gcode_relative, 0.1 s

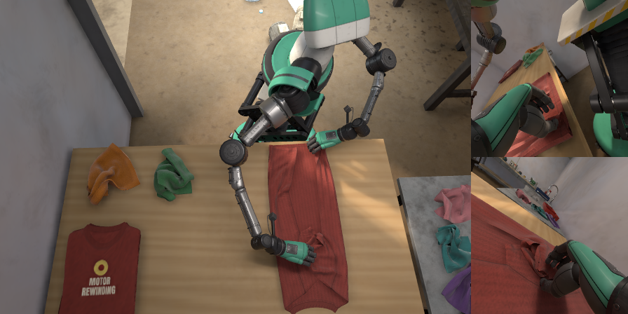R 312 -647 836, 37 10 -92, 89 24 39, 32, tips 15 24 124, 21 70 125, 4 70 125, -13 71 121, -27 72 109. L 194 -191 829, -18 -10 -98, 84 50 -21, 21, tips 15 -29 125, 21 -64 125, 4 -65 125, -12 -65 122, -28 -67 109. Base. Camera 153 -925 2176, -17 36 -92, 90 43 0

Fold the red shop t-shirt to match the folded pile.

T1 G91 G1 X-1.9 Y1.0 Z-1.1 A-0.7 B3.1 C0.1 S32.9
T2 G91 G1 X-1.5 Y-0.5 Z0.6 A-0.7 B1.2 C0.0 S21.2
